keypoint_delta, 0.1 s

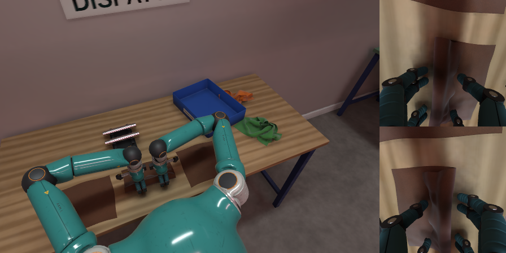R -125 948 585, -4 99 9, 39 10 -91, 55, tips 0 -37 145, 12 35 146, -12 35 147. L -220 945 549, -4 100 9, -40 -10 91, 56, tips 0 37 145, 12 -36 147, -12 -35 147. Base. Camera 977, 1 72 69, 100 -1 0

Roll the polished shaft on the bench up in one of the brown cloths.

R500504501499501502502501494t500500500i500500500m500501500 L500504500498500504502501496t500500500i500500500m500500500
